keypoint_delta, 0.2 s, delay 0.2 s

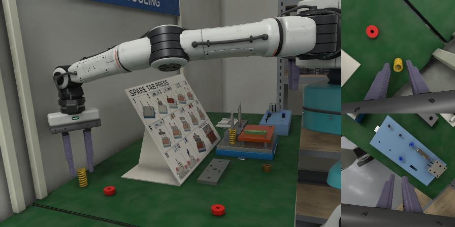R 506 194 1251, 0 100 1, -8 0 100, 18. L -270 319 784, 1 100 -1, -89 0 -45, 39. Base. Camera 370, -1 22 98, 100 6 0

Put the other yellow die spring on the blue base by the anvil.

R500500500 L500507500535500518466500483 B500500500
